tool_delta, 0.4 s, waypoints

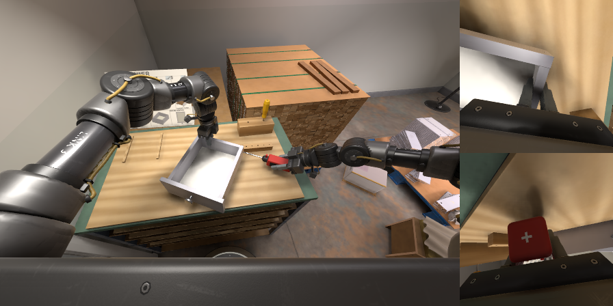R 208 577 391, -70 66 28, -37 1 -93, 42. L -97 557 506, 0 100 0, 34 0 94, 15. Base. Head 0 52. Camera 1514, 0 79 61, 100 0 0

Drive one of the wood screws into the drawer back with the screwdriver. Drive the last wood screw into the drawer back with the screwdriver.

R493501507499500500490 L489500499500498499485 B500500500
